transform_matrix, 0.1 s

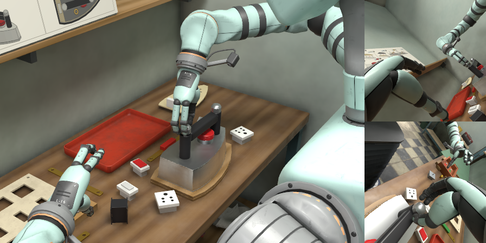R 456 -144 143, -1 -1 -100, -20 98 -1, 29, tips 12 19 104, 20 60 105, 6 60 105. L 447 137 166, 34 -78 -53, -22 48 -85, 81, tips 13 10 103, 18 -89 104, 3 -90 105. Base. Camera -43 596 650, 49 -72 -49, -82 -58 3
right matrix: -0.979 -0.203 -0.005 0.456 -0.203 0.979 -0.007 -0.144 0.007 -0.006 -1.000 0.143; gripper: 0.029; thumb: 0.012 0.019 0.104; index: 0.020 0.060 0.105; middle: 0.006 0.060 0.105
left matrix: -0.915 -0.217 0.341 0.447 -0.404 0.485 -0.775 0.137 0.002 -0.847 -0.531 0.166; gripper: 0.081; thumb: 0.013 0.010 0.103; index: 0.018 -0.089 0.104; middle: 0.003 -0.090 0.105
base: 0.000 0.000 0.000

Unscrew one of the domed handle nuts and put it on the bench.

right matrix: -0.982 -0.190 0.000 0.457 -0.190 0.982 0.002 -0.143 0.000 0.002 -1.000 0.143; thumb: 0.012 0.018 0.104; middle: 0.005 0.060 0.104
left matrix: -0.914 -0.218 0.341 0.447 -0.405 0.485 -0.775 0.138 0.003 -0.847 -0.531 0.166
